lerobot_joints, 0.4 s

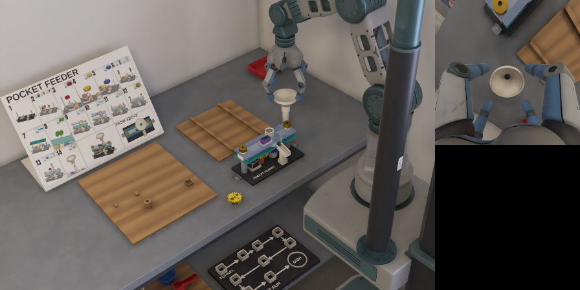R joints 53 -55 20 101 0 59 2, 547 -122 128, 0 0 -100, 100 -1 0, 100, tips 0 -59 157, 59 0 158, 0 60 158, -59 0 157. Torso joints 563. Base. Camera -590 934 1148, 65 -44 -62, -61 -79 -8
{"j1.pos": 53.2, "j2.pos": -54.8, "j3.pos": 20.3, "j4.pos": 101.0, "j5.pos": 0.0, "j6.pos": 58.6, "j7.pos": 2.1, "grip.pos": 62, "thumb_x.pos": 0.0, "thumb_y.pos": -59.5, "thumb_z.pos": 157.3, "index_x.pos": 59.0, "index_y.pos": 0.0, "index_z.pos": 157.6, "middle_x.pos": 0.0, "middle_y.pos": 59.6, "middle_z.pos": 157.7, "ring_x.pos": -59.4, "ring_y.pos": 0.0, "ring_z.pos": 157.2, "t1.pos": 563.2, "forward.pos": 0.0, "left.pos": 0.0, "turn_left.pos": 0.0}

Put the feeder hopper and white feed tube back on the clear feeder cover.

{"j1.pos": 53.5, "j2.pos": -55.0, "j3.pos": 25.6, "j4.pos": 104.5, "j5.pos": 0.0, "j6.pos": 50.0, "j7.pos": 2.1, "grip.pos": 61, "thumb_x.pos": 0.0, "thumb_y.pos": -56.6, "thumb_z.pos": 157.3, "index_x.pos": 56.1, "index_y.pos": 0.0, "index_z.pos": 157.7, "middle_x.pos": 0.0, "middle_y.pos": 56.7, "middle_z.pos": 157.7, "ring_x.pos": -56.6, "ring_y.pos": 0.0, "ring_z.pos": 157.2, "t1.pos": 563.2, "forward.pos": 0.0, "left.pos": 0.0, "turn_left.pos": 0.0}
